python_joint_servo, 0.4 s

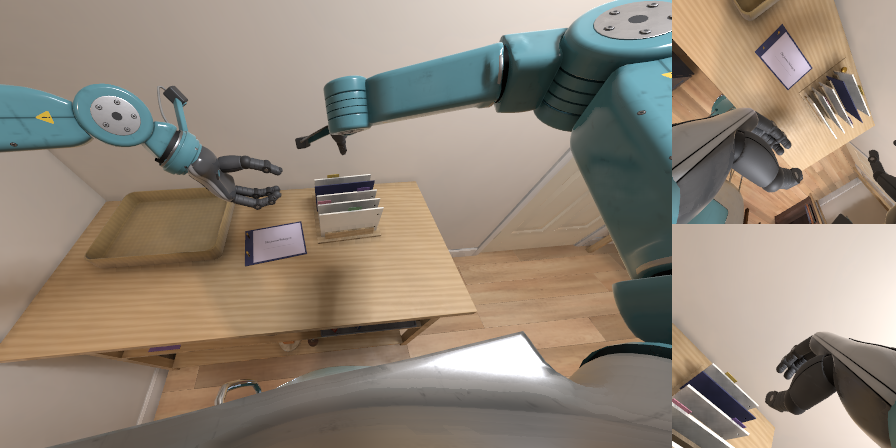R joints 108 25 -111 98 -135 74 -93, 593 -128 384, 28 -19 -94, 95 -5 30, 31, tips 15 24 125, 21 70 126, 4 70 125. L joints 117 40 -119 107 -51 40 -40, 451 36 407, 7 -96 -26, 2 -26 97, 33, tips 15 -23 124, 21 -71 125, 4 -71 125. Torso joints 444. Base. Head -11 52. Camera 104 -15 694, 61 -12 -79, -20 -98 0
right.servo_j([1.883, 0.429, -1.942, 1.705, -2.358, 1.290, -1.622])
right.gripper.move(0.031)
right.move_thumb(0.015, 0.024, 0.125)
right.move_index(0.021, 0.070, 0.126)
right.move_middle(0.004, 0.070, 0.125)
left.servo_j([2.038, 0.697, -2.078, 1.868, -0.891, 0.701, -0.697])
left.gripper.move(0.033)
left.move_thumb(0.015, -0.023, 0.124)
left.move_index(0.021, -0.071, 0.125)
left.move_middle(0.004, -0.071, 0.125)
torso.move(0.444)
base.move(0.000, 0.000, 0.000)
head.move(-0.200, 0.903)

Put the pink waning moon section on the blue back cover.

right.servo_j([1.879, 0.445, -1.909, 1.733, -2.377, 1.324, -1.628])
right.move_thumb(0.015, 0.024, 0.124)
left.servo_j([1.928, 0.754, -1.903, 1.897, -1.057, 0.791, -0.576])
left.move_thumb(0.015, -0.022, 0.124)
torso.move(0.405)
